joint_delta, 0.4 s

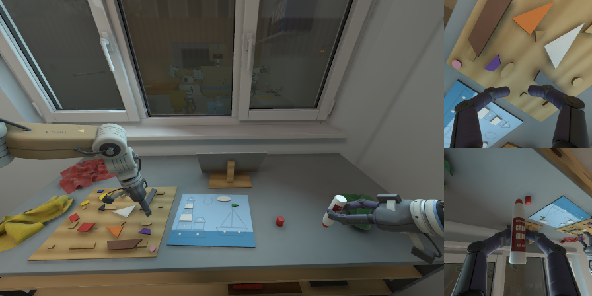R joints 113 65 -103 128 -47 -6 21, 440 -218 193, 50 48 -72, -68 73 1, 19, tips 0 -17 146, 0 18 146. L joints 115 53 -125 104 -69 7 17, 390 391 57, 4 0 -100, 53 85 2, 27, tips 0 24 129, 0 -20 129. Torso joints 417. Base. Head 14 31. Camera 117 22 548, 83 21 -52, 25 -97 0

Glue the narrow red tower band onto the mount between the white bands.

R500499500500499500501485t500522490i500469485 L556621435434477513048499t500499501i500499501
